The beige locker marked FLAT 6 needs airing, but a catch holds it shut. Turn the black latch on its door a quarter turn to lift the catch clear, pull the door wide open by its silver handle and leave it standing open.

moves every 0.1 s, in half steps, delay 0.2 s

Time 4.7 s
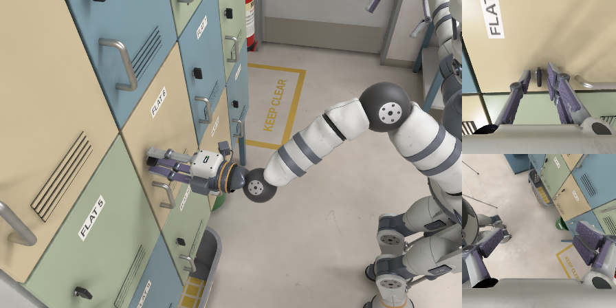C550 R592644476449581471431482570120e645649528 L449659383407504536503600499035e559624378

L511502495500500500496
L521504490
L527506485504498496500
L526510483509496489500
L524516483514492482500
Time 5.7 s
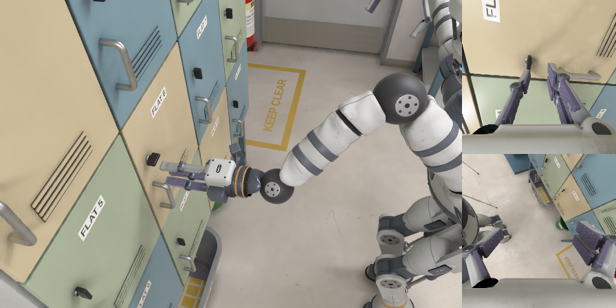C550 R592644476449581471431482570120e645649528 L457665377406515530520597514031e564618377

L509530487523486471500
L507530487523486471500
L505530491525488469500
L505532491523488469500e496492462
L503534492523486469500e492496461
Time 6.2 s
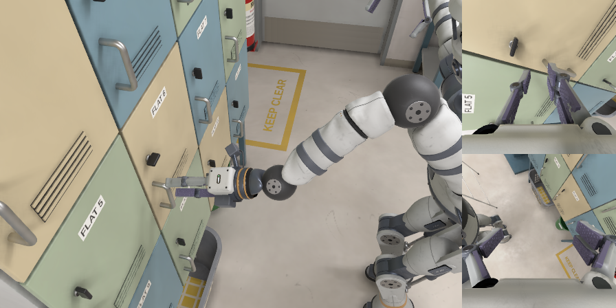C550 R592644476449581471431482570120e645649528 L459671374408531524538586533031e566613371

L503532494523486471500e489498451
L501530494525488471500e486498431
L502534496525488471500e481506422
L498532498523488471500
L496530502523488471500
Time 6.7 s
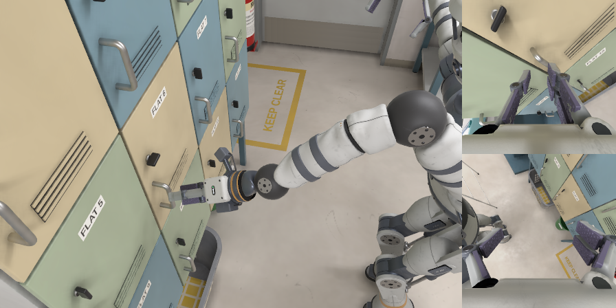C550 R592644476449581471431482570120e645649528 L460679373415548523552567554031e564612359

L494528503523488471500
L494528505525488471500
L493528507525488471500
L491526509525488471500
L487524511525488471500
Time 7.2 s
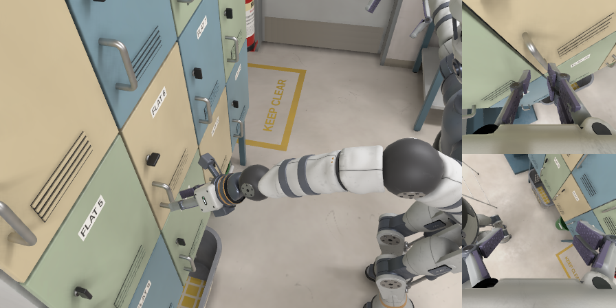C550 R592644476449581471431482570120e645649528 L459687373427564525558538572031e558618340

L487520511523490471500
L485516514523490473500
L482512516520490478500
L478510519514494484500e471548511
L476508519509496491468
